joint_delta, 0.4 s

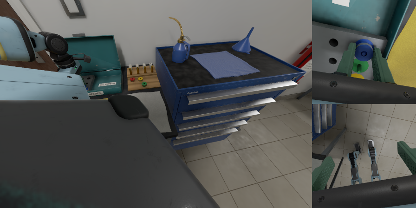R joints 154 21 -84 73 -63 115 -120, 499 -117 346, 1 0 -100, 0 -100 0, 110. L joints 90 142 -83 117 107 -68 -52, 112 636 42, 1 -1 -100, -42 -91 0, 29. Torso joints 356. Base. Head 54 49. Camera 177 64 394, 38 54 -75, 81 -58 0

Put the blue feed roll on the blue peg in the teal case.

L501497492501495507502495 B500500500
